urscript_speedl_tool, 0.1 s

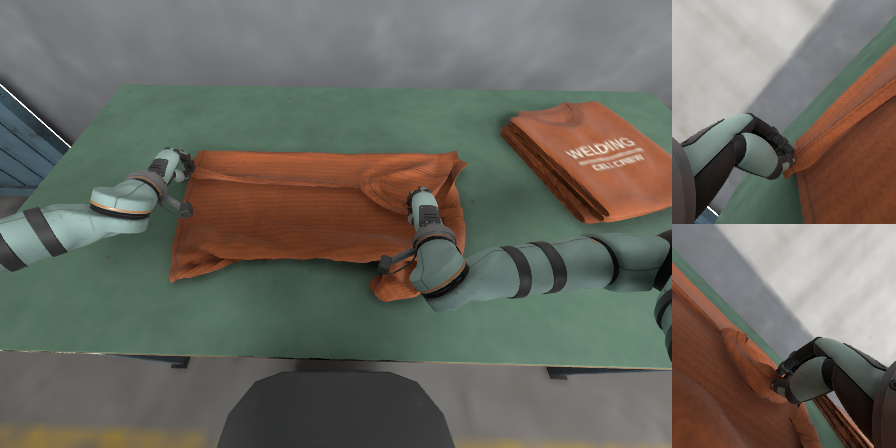R 156 427 309, 6 80 60, 8 -61 79, 1, tips 14 35 103, 17 48 105, 3 48 104. L -337 435 419, 0 83 55, 0 55 -83, 0, tips 13 -37 102, 17 -48 104, 4 -47 104. Base. Head 0 45. Camera 468, 0 85 53, 100 0 0

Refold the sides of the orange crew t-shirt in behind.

speedl(in_tool([0.002, -0.036, -0.009, 0.00, 0.00, 0.00]), a=5) # right
rq_move(255) # right
set_thumb([0.000, 0.000, 0.000]) # right
set_index([0.000, 0.000, 0.000]) # right
set_middle([0.000, 0.000, 0.000]) # right
speedl(in_tool([0.007, 0.025, -0.006, -0.09, 0.01, 0.00]), a=5) # left
rq_move(255) # left
set_thumb([0.000, 0.000, 0.000]) # left
set_index([0.000, 0.000, 0.000]) # left
set_middle([0.000, 0.000, 0.000]) # left
set_base([0.000, 0.000, 0.00])
set_head([0.00, 0.00])
